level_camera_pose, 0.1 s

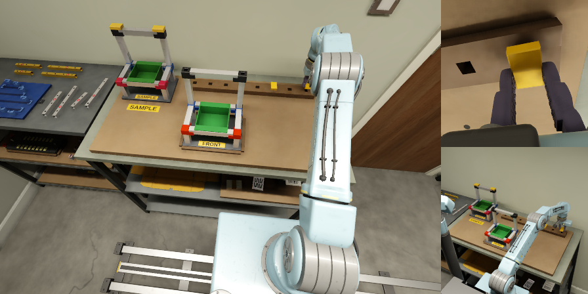R 367 578 700, 0 100 0, 100 0 -8, 25. Base. Camera 658, 0 84 55, 100 0 0
R592644425500600500600500492025 B500500500

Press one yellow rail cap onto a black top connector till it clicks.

R590635424500600500600500505017
